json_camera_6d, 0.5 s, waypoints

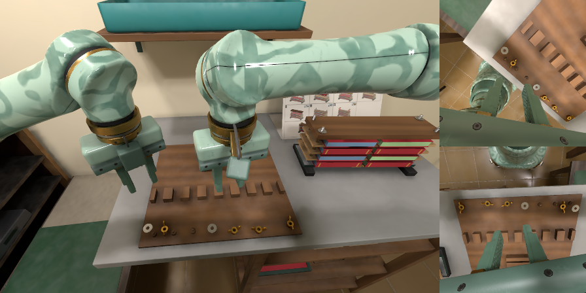R 18 69 364, 1 75 66, -96 18 -19, 32. L -152 67 368, 0 75 66, 82 -37 43, 32. Base. Head 0 42. Camera 504, 0 -74 -67
{"right": {"position": [0.018, 0.069, 0.364], "rotation": [0.263, 0.640, -0.722, -0.965, 0.180, -0.192], "gripper": 0.032}, "left": {"position": [-0.152, 0.067, 0.368], "rotation": [-0.569, -0.544, 0.616, 0.822, -0.374, 0.429], "gripper": 0.032}, "base": [0.000, 0.000, 0.000], "head": [0.000, 0.732]}

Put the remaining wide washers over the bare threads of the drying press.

{"right": {"position": [0.020, 0.069, 0.364], "rotation": [0.263, 0.640, -0.721, -0.965, 0.179, -0.194], "gripper": 0.032}, "left": {"position": [-0.151, 0.067, 0.368], "rotation": [-0.569, -0.545, 0.616, 0.822, -0.373, 0.430], "gripper": 0.032}, "base": [-0.009, 0.036, 0.000], "head": [0.001, 0.732]}
